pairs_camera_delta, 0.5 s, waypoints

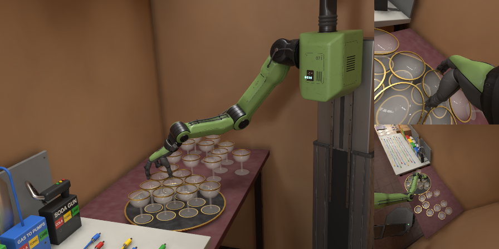R -116 220 1680, 9 95 30, -95 -1 31, 84, tips 15 -2 125, 24 97 126, 6 97 125, -10 44 55. Base. Camera 774, -8 -96 -28

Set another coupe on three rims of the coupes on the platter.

position x=-1 y=-5 z=-1 rotation rx=+0.0 ry=+0.5 rz=+0.1 grip=+4 thumb thumb_x=+0 thumb_y=-2 thumb_z=+0 index index_x=+0 index_y=+2 index_z=+0 middle middle_x=+0 middle_y=+2 middle_z=+0 ring ring_x=+0 ring_y=-3 ring_z=+9 | base forward=+0 left=+0 turn_left=+0.0
